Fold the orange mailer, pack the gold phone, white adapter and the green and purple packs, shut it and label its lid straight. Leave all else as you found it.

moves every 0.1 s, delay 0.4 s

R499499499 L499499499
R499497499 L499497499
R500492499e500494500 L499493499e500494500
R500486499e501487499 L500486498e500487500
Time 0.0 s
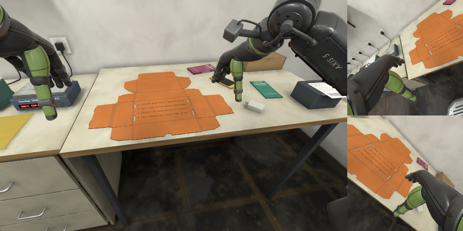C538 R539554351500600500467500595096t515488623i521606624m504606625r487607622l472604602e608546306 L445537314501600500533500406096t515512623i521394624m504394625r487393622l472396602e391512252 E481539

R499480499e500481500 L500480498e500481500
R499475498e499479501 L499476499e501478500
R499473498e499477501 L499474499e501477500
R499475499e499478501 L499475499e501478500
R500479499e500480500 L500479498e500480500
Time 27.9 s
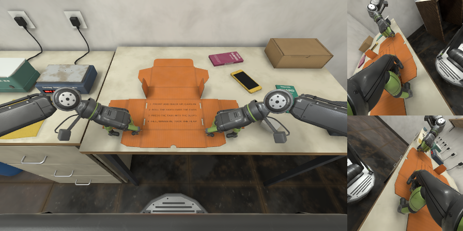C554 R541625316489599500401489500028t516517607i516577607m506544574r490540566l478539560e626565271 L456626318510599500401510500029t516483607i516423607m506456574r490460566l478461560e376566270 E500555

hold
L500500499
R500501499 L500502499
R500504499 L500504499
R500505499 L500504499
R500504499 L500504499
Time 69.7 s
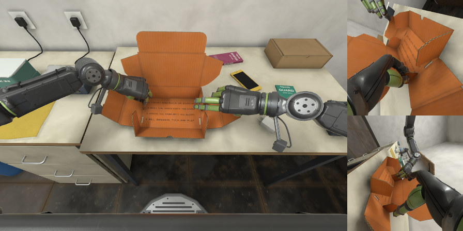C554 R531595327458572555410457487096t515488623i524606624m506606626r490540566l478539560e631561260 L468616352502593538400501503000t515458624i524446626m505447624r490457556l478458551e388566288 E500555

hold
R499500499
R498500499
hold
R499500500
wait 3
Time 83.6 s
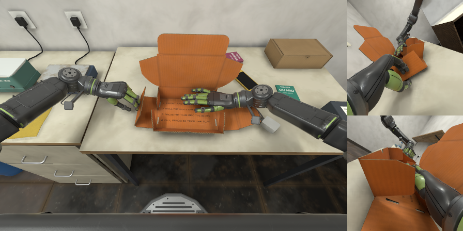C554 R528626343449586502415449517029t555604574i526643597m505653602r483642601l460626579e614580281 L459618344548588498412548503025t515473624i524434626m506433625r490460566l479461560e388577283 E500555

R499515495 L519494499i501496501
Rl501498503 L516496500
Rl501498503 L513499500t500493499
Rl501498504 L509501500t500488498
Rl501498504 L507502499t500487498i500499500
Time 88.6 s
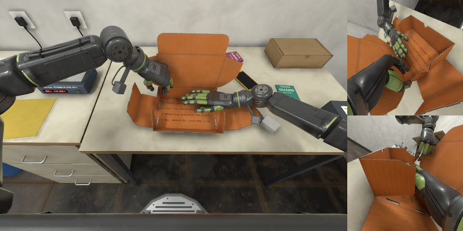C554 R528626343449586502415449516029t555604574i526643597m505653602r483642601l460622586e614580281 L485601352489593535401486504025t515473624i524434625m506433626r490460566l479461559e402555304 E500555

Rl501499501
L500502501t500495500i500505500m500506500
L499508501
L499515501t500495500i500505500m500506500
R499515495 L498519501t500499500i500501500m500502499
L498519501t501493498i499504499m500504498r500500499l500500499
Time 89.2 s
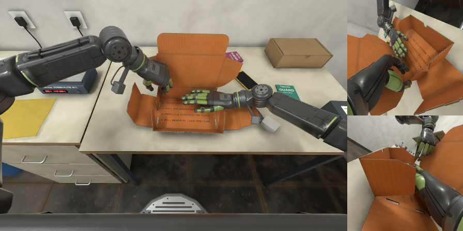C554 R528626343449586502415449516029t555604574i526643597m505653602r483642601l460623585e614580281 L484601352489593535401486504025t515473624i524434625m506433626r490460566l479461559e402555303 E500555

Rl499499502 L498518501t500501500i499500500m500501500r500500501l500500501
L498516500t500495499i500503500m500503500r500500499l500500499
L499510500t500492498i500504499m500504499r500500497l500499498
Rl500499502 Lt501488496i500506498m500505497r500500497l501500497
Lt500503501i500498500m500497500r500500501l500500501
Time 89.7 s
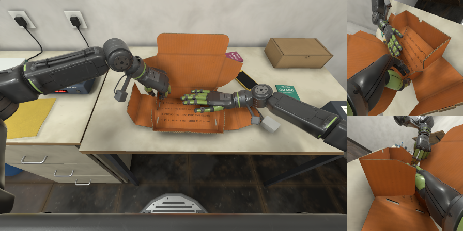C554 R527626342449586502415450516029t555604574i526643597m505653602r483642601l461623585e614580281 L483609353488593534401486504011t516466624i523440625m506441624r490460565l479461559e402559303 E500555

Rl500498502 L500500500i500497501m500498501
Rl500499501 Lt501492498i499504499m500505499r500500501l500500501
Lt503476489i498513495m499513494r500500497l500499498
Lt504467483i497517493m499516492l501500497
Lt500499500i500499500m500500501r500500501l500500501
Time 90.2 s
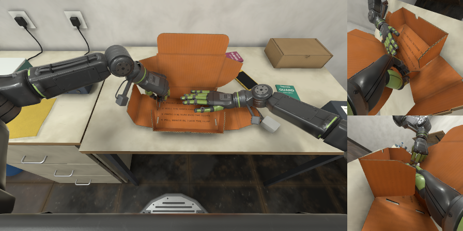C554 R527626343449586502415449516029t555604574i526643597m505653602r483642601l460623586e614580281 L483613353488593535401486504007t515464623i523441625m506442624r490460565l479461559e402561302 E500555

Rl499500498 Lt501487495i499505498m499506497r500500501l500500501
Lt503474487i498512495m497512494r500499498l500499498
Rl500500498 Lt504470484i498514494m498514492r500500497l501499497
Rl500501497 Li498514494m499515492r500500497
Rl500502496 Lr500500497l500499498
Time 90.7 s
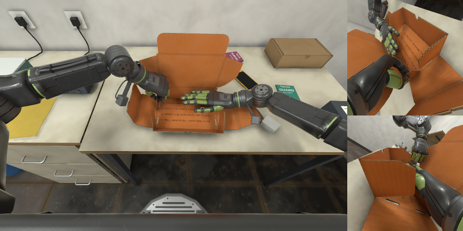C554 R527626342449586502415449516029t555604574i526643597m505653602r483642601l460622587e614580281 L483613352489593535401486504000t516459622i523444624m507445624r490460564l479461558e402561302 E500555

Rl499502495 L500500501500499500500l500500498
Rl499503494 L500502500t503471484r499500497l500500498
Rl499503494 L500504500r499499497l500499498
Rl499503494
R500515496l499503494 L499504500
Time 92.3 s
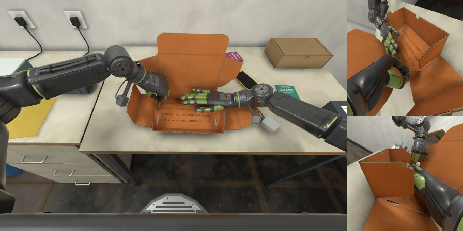C554 R528625342449586500415450517029t555604574i526643597m505653602r483642601l459628578e614580281 L483613352489593535401487503000t517459623i523446624m509446623r490458556l478458551e401561302 E500555

R500476490510500498500 L478506500
R499483485515500498500 L476506500
R499488481518500497500r500499500l500501498 L476506500
R499490480519500497500r500503496l500501499 L476506500e489498491
R500491480519500497500 L476506500e489497491
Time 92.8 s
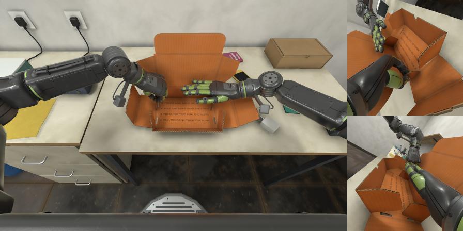C554 R527611340450586500415450516029t555604574i526643597m505653602r483642601l460625583e617572280 L480613352489593535401487503000t517458622i523446624m509446623r490458556l478458551e399562300 E500555

R500492482517500498500 L478506500
R499495490510500499500l499502498 L485506500
R498498497
hold
R499500500500500500500
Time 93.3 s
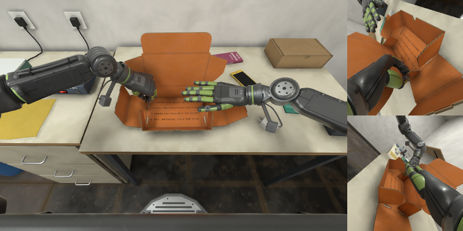C554 R528604332454584528412452501029t555604574i526643597m505653602r483641602l460623585e625567270 L470613353489593535401488503000t517458622i524446624m509446623r490457556l478458551e393561295 E500555

hold
R499499499
R500501501500499499500
R503511508500496499500
R506520514499495500500
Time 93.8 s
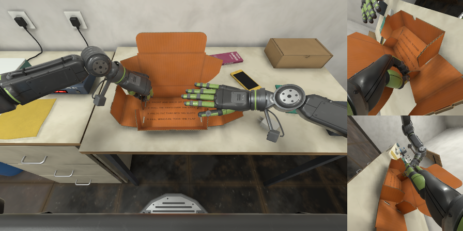C554 R528603330454582536412452497029t555604574i526643597m505653602r483642601l460624585e627567267 L468613353489593535401487503000t517458622i524446624m509446623r490457556l478458551e391560294 E500555

R504523512499496500500
R501520506e495509505
R499518503e496507503 Lt504470483m496515491
R499516503499500500500e496507503
R499514507496500500500
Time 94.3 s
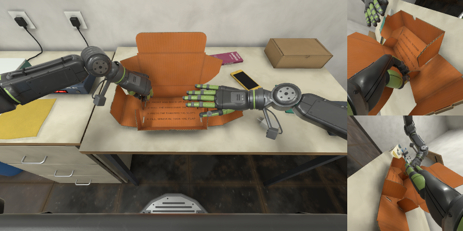C554 R530608333453582533412453493029t555604574i526643597m505653602r483642601l460624585e625570269 L468613353489593535401487503000t517458622i524446624m509446623r490457556l478458551e391560294 E500555

R498511511491500500500
R497508513487500501500t499500500 Lt504471484m499514493
R497510513485500501500t499500501
R498511513485500501500
R498511511485500501500t500499502 Li496513494m504512494
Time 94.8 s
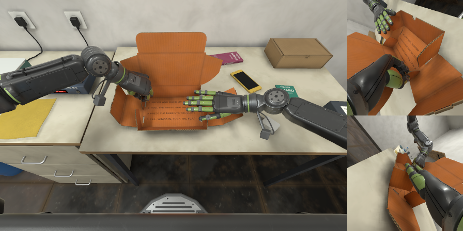C554 R530618337453583530412452493029t555604574i526643597m505653602r483642601l460624584e622575271 L468613353489593535401487503000t517458622i524445624m506446623r490457556l478458551e391560294 E500555

R497512509485500501500t501499502r500499500
R497511507486499500500t502498502r499503496
R499507503491500500500t502498502 Lt503471484m499514493
Rt502498502l500499500
Rl499499501
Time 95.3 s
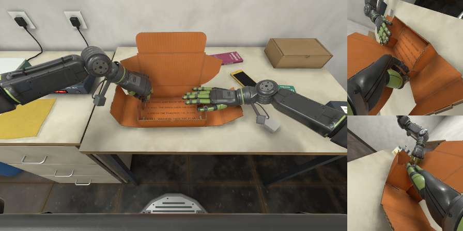C554 R529622343450586507414450506028t553605573i526643597m505653602r483642601l460624584e615578281 L468613353489593535401487503000t517458622i524445624m502447623r490457556l478458551e392560294 E500555

Rr500503496 Lm496515491
R500504500t499500501l499499501
R500505500l499499500
R500507499t498500501
R500510499l498499499
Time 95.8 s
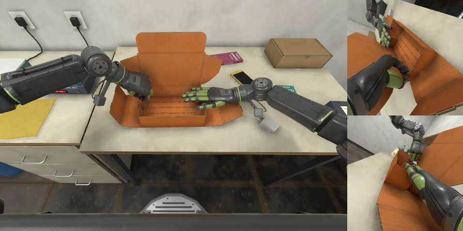C554 R528624344449586496414450511030t557603575i526643597m505653602r482642601l461624585e611580285 L468613353489593535401487503000t517458622i523445624m509446624r490457556l478458551e392560294 E500555

R500512498
R500513498498500498500t499500501l498499499
Rl498499500
R501514498t499499502l498499499
Rt499499503l497499498
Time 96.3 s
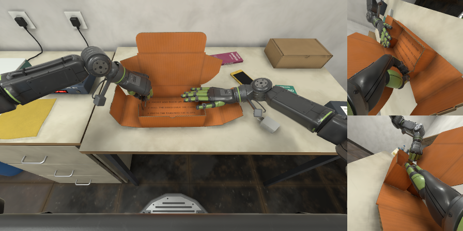C554 R528624345448586497415449511029t556604574i526643597m505653602r483642601l461624585e611580285 L468613353489593535401487503000t517458622i523445624m509446624r490457556l478458551e392560294 E500555

Rl497500497 Lm496516490
R500512498t500498504l497500497
Rt501498504r499503496l500499500
R500512498t501497504r499503496l502499503 Lm499514492
R500513498r499503495
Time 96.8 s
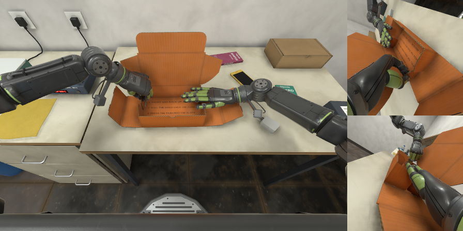C554 R528625345448586497415449511027t554606572i526643597m505653602r483642601l459624583e611581285 L468613353489593535401487503000t517458622i523445624m509446624r490457556l478458551e392560294 E500555

Rl501501501 L500500500500500500500
Rt502496505r499502496l501499502 Lm495517490
Rt501496506r499502495l501499502 L499501500
Rt501496507l501497504
Rt502495507r499501497l500497504 L500499500500500500500
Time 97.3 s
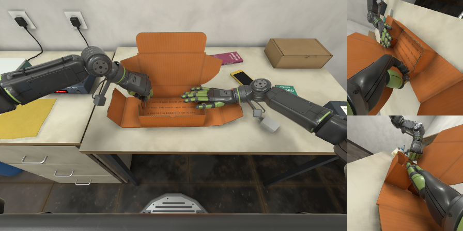C554 R528625345448586495415449512027t554606572i526643597m505653602r483644599l460624583e611581285 L468613353489593535401487503000t516458622i523445624m509446624r490457556l478458551e392560294 E500555

Rt500496507r500500501
Rt500496506r500498504
Rr500499502
Lt503474487i499512495m497515491
R501515497l499497503 Lt501488495i500505498m498507497
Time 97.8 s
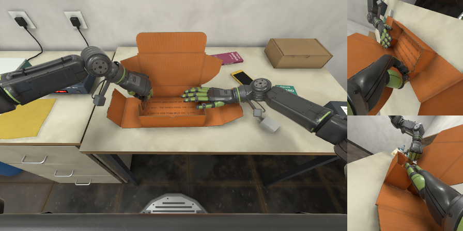C554 R528625345448585495415449512029t555604574i526643597m505653602r482646595l461624584e611581285 L468613353490593535401488503000t516458622i522445624m508446624r490457556l478458551e392560294 E500555

Lt500501500i499500500m500499500
R502515496l499497503 Lt500502500i499497500m500497500
Rt500497505 Lt500504500i500495500m501495500
L501500500t500510500i500489500m500489500r500501502l500501501
Lt499512501i501490501m500491501r500500504l500500503
Lt499509501i500495501m499494501r500501504l500501503
L500499500t499506501i501497501m499496501r500502506l501502506
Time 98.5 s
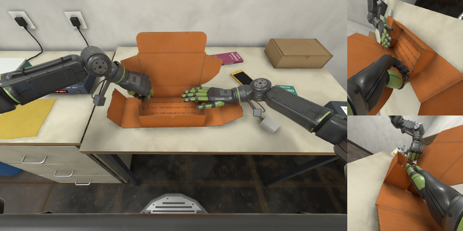C554 R528625345448585495415449512029t555604574i526643597m505653602r482645597l460622585e611581285 L468613353490593535401488503002t516461623i523443624m508444624r490457556l478458551e392560294 E500555

L499487500500500501500t500511501i500490500m499489500r500502505
L497471501r500501504l500500503
L495462500499499500500r500500502l500500502
Rl500499502 L491462498497499499500r500500502
R501515497 L484469496495498496500t500502500
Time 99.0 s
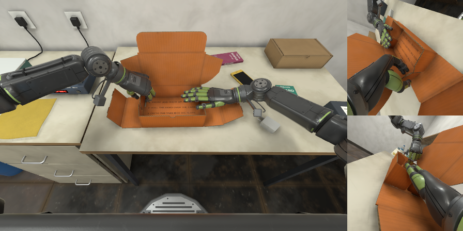C554 R528625345448585495415449512029t555604575i526643597m505653602r482645597l460622585e611581285 L468613353490593535401488503024t515472624i523434625m507434625r490458561l478460555e392561294 E500555

L476479494493496494500t500501500l501500501
Rt500497504l500498502 L469489492491495492500
Rl500497503 L464495491490494490500e479500474
L460498490489494489500
Rt500497505l500497503 L460500489488494489500
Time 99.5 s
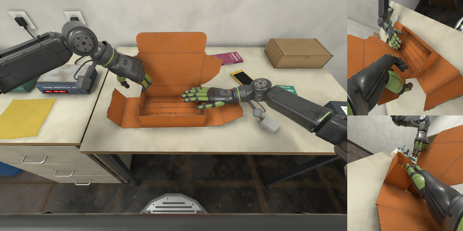C554 R528625345448585496415449512029t555604575i526643597m505653602r482645597l460625583e611581285 L464596352491595531401490502043t515482624i523424625m507424625r490460566l478461559e389554292 E500555

Rt502496505l500497503 L460500489488493489500
Rl500497503 L461499489488493489500
Rt500497505 L473499492492496492500
Rt499497505 L489500497
Rt501496505l500499502 L499500500499500500500
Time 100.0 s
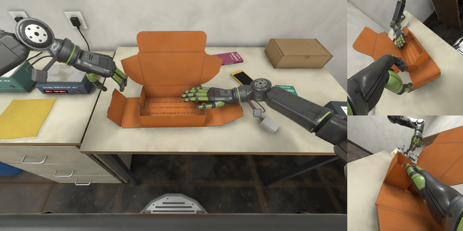C554 R528625345448586496415449512029t555604574i526643597m505653602r482645597l460623585e611581285 L445593346507599513401508492044t515483624i523424625m507424625r490460566l479461560e379555279 E500555

Rt499497505
Rt501496505
hold
L502499500
Rt501497504
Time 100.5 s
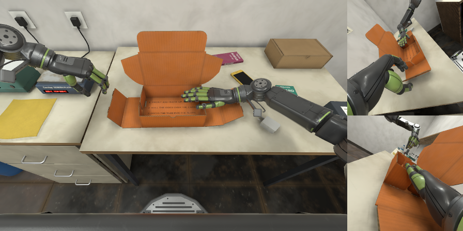C554 R528625345448585495415449512029t555604574i526643597m505653602r482645597l460623585e611581285 L434593342518598503403518484044t515483624i523424625m507424625r490460566l479461560e375556272 E500555

L502499500
Rt500498504
Rt499498504
Rt498498504
Rt497498504 L500504500
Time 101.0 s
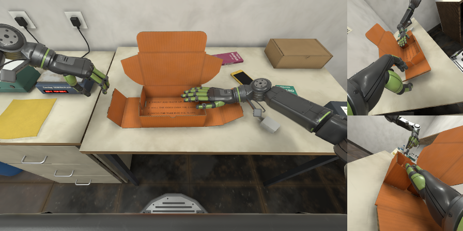C554 R528625345448585496415449512029t554604574i526643597m505653602r482645597l460623585e611581285 L434593342518598503403518484044t515483624i523424625m507424625r490460566l479461560e375556272 E500555

Rt498498504l499497503 L497516501
L494528501
L493533501e500505499
L493533501e500506498
L493532501
L494532500
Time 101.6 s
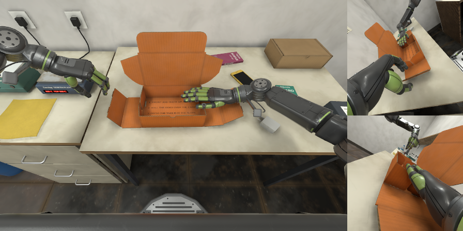C554 R528625345448586496415449512028t552605574i526643597m505653602r482645597l460623585e611581285 L433596342518598503403518484044t515483624i523424625m507424625r490460566l479461560e375557272 E500555

Rt499498504 L493532501
Rl500499502 L498531501m500497501
Rt499498504 L515524500498502501500m500493503
R501516498t499498504l501499502 L532513500498503502500i501492501m500488504
L539506500499504502500i502489502m500483505
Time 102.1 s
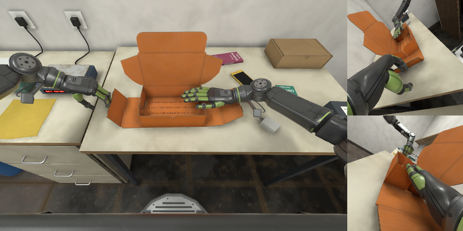C554 R528625345448586496415449512028t552605574i526643597m505653602r482645597l460622586e611581285 L428614342518598504403519484041t515483624i523425625m507428623r490460566l479461560e376562271 E500555

Rl501496504 L537501500i502486502m500481505e508501515
Rl501495505 L533493500499504501500i503482503m501480505
Rt500499502l500499500 L525485501499504501500i502484502m501484503
Rl500500499 L524481501499505500500i502484501m500484503
R499513495t500500501l500502498 L521483501500504501500i501486501m500486502
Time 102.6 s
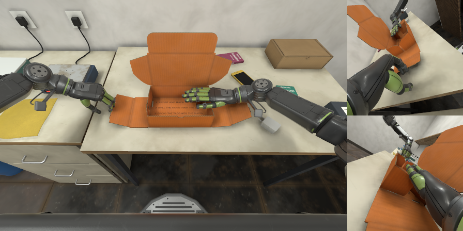C554 R529625345448585496415449512029t551604576i526643597m505653602r482645597l460623585e612581285 L434620343518598504403519485033t515483624i522435623m506434622r490460566l479461560e378565273 E500555

Rt503501497l500502498 L515490500
R499513496t505501496 L508499500499501501500
R499514496 Li500494500m500494501
Rt503500498 Li500497499m499497501
R499514496t502500499 Li499500499m499500501
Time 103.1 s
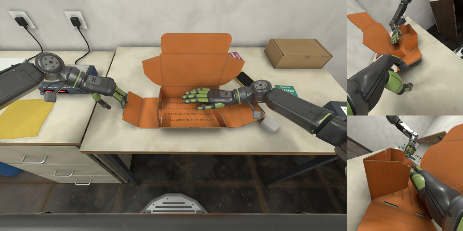C554 R529627345449586499414450511030t550603579i526643597m505653602r482645597l460621587e612581284 L445613344518598502402518492046t515483624i525422626m507421626r490460566l479461560e380563279 E500555

R499515496 Li499501499m499501501
Li499502500m499501501
Li500502500m500501500
Rt501500500 Li500501500m500501500
Li500501500
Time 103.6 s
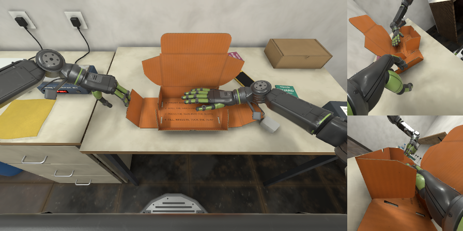C554 R529627346450586500414450511029t555604575i526643597m505653602r482645597l460623585e612581284 L446611344519598502402519492051t515483624i524417626m507417626r490460566l479461560e380563279 E500555

Rl500499501 L502503500m500499501
Lm500499501
Rl500499502
Rt499500500l500500501
hold
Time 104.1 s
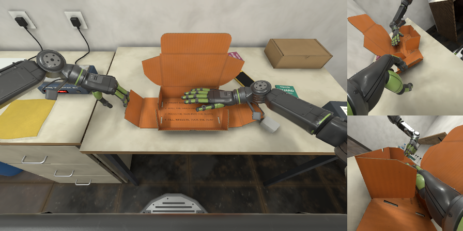C554 R529627346450586500414450510030t557603574i526643597m505653602r482645597l460623585e612581284 L446612344519598501402519492045t515483624i524423625m506423626r490460566l479461560e380563279 E500555

L502497500m500497500
Rl500498503 L500489500i501498501
Rl500497503 L500479500500501501500t500495500i500508501m500505500
Rl500497504 L502469501500502501500i500511500m500510500
Rl500500499 L511465501501503503500i500507499m500506499
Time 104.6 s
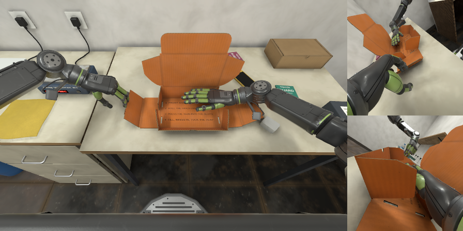C554 R529627346450586500414450510029t556604574i526643597m505653602r482645597l460624585e612581284 L446612344518598501402518492043t515483624i523424625m506424626r490460566l479461560e381563280 E500555

L522463503502504505500t500496500i500504499m500506499e508482516
R501504499 L534468504504504507500t500496500
R501501498l500502498 L544479505509503509500t500496500
R500501497l500501500 L552490505513502510500i500501500
L554496507514500510500t500492498i499505499m500504499r500500498l500500498
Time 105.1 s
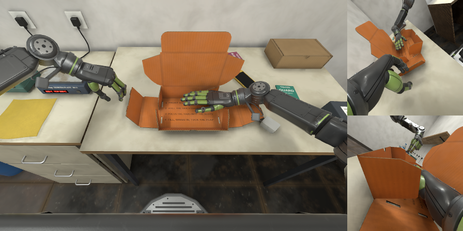C554 R529630344451587498413451510029t556604574i526643597m505653602r482645597l461621588e611582284 L448600343516599501401516495033t515478624i524432626m506430626r490460566l479461560e381559281 E500555

R500500499l500500499 L553500509514500510500t500498499i500501500m500501500r500501500l500501500
R500500499l500498502 L551503509514500510500t499500500i500499500m500500501r500500501l500500501e534487529
Rl500497503 L541512507512500508500t500503501m500498501r500500501l500500501
Rl499501498 L525525504508500505500t500502501
Rl499503495 L510529501504500503500
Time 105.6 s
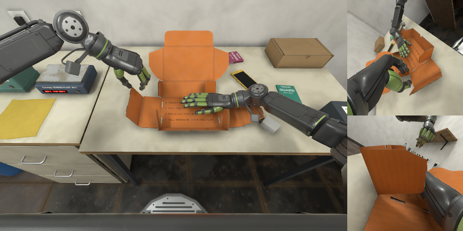C554 R528631343450587495414451512029t556604574i526643597m505653602r482645597l460623585e610583283 L473591348498598519400498500021t515471624i523435625m506435625r490460565l479461559e395551297 E500555

Rl499505493 L502517500
Rl499504494
Rl499503494
Rl500500499
hold
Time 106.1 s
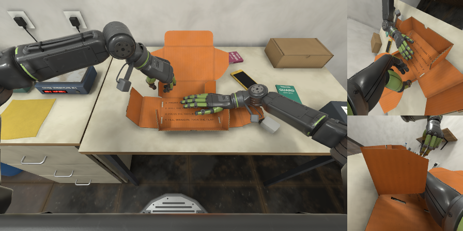C554 R528632343450587495414451512029t556604574i526643597m505653602r482645597l461620589e610583283 L487600352487593533401486500025t515473624i524433625m506433625r490460566l479461560e404551304 E500555

Rl500501499
L498499498
Rl499503496 L497499498
hold
Rl500501497
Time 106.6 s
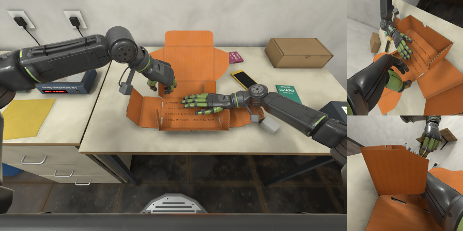C554 R528632343450586495414451512029t556604574i526643597m505653602r482645597l461620589e610583283 L487601352487593534401486500025t515473624i524433625m506433625r490460566l479461560e404552304 E500555

hold
L500498499
R499491499l499502496 L495488502499500499500
R500482499l499502495 L487475507498500497500
R501473500 L474475516496499495500
R501469499l500502497 L464486523493499494500
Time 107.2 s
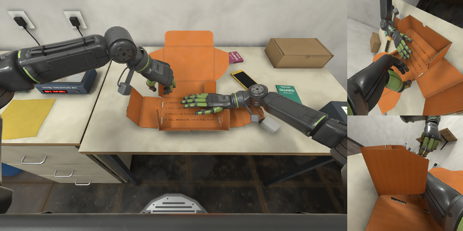C554 R528632343450586495414451512029t556604574i526643597m505653602r482645597l461622587e610583283 L487601352487593534401486500025t515473624i524433625m506433625r490460566l479461560e404552304 E500555

R502462500e508481502 L458494527491500493500
R503457500e509479502 L456496528492500492500
R504454500e508480501 L470497518495499494500
R504455499e507482500 L488499506
R503468499e504487501
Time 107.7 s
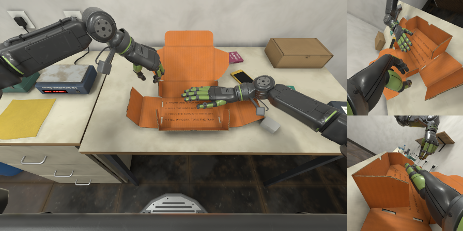C554 R529620343450587495414451512029t556604574i526643597m505653602r482645597l460622587e613579283 L475593359494596526400494499025t515473624i524433625m506433625r490460566l479461560e400551301 E500555

R502488498
R500498499
hold
hold
hold
